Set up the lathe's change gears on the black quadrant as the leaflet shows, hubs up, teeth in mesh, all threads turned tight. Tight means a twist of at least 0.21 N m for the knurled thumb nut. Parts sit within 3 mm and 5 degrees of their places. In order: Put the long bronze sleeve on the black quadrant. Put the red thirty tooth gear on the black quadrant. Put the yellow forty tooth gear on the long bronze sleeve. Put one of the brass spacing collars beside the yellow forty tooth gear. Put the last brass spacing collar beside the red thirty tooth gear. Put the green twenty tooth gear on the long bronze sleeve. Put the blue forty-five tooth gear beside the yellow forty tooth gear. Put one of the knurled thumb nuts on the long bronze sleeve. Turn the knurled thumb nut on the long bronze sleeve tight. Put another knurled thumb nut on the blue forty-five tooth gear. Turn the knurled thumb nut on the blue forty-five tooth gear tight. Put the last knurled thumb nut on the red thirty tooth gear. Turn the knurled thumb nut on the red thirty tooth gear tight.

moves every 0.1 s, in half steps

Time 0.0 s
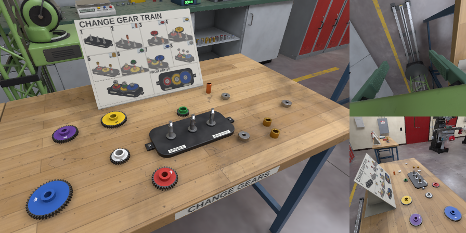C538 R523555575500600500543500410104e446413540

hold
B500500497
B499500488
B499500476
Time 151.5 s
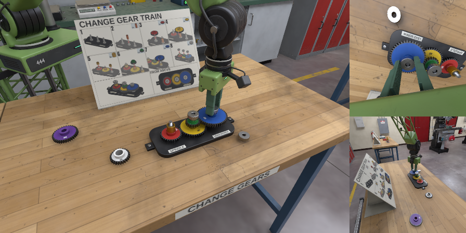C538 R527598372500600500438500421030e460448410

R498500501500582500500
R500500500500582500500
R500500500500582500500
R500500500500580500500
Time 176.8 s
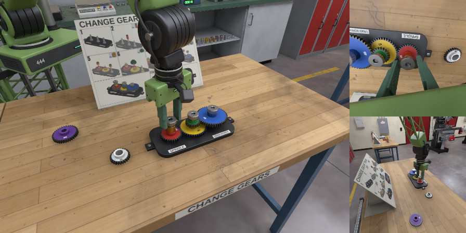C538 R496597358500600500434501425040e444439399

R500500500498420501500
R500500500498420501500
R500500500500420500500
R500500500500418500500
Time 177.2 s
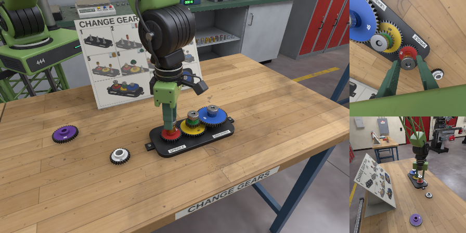C538 R496597358500600500488500401040e444439399

R500500500500418500500
R500500500500416500500
R500500500500416500500
R500500500500416500500
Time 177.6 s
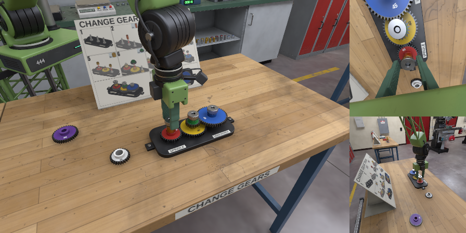C538 R496597358500600500549500413040e444439399

R500500500500418500500
R500500500500418500500
R500500500500418500500
R500500500500420500500
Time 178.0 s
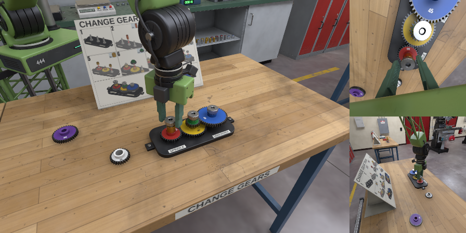C538 R496597358500600500590500457040e444439399

R500500500500420500500
R500500500500420500500
R500500500500420500500
R502500499500420500500
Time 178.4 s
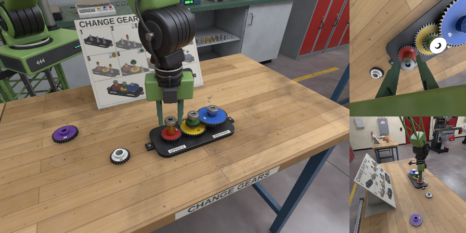C538 R496597358500600500599500515040e444439399

R502500499500418500500
R500500500500418500500
R498500501500430500500
R500500500500460500500
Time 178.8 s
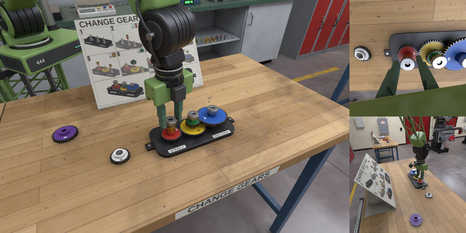C538 R496597358500600500577500564040e444439399

hold
hold
R500500500499500498460
hold
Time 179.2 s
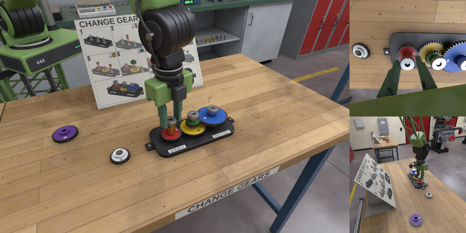C538 R496597358500600500576500566037e444439399

R500500500500500500500
hold
hold
hold
R500500500500534500500
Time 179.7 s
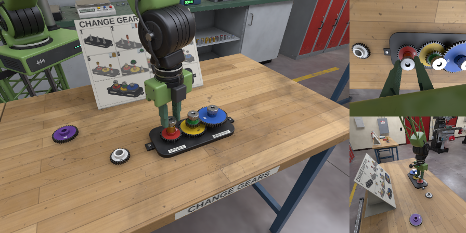C538 R496597358500600500576500566030e444439399

R500500500500568500500
R500500500500580500500
R500500500500580500500
R501500502500580500500
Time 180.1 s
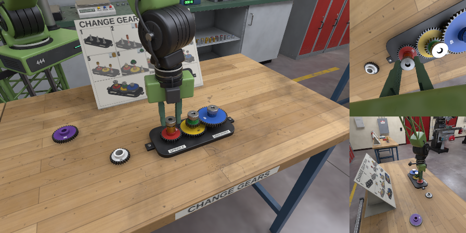C538 R496597358500600500599500517030e444439399

R501500502500582500500
R501500502500582500500
R500500500500580500500
R500500500500580500500
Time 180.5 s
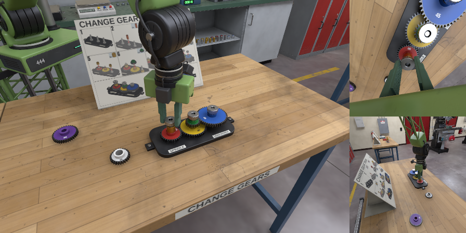C538 R496597358500600500591500458030e444439399

R501500502500580500500
R501500502500582500500
R501500502502584499500
R500500500502584499500
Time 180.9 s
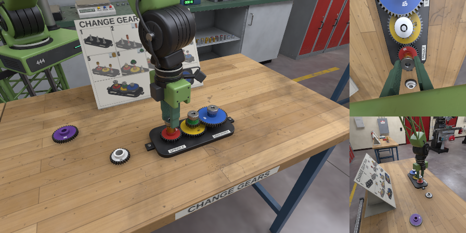C538 R496597358500600500550500413030e444439399

R500500500500584500500
R501500502500584500500
R501500502500584500500
R501500502500582500500
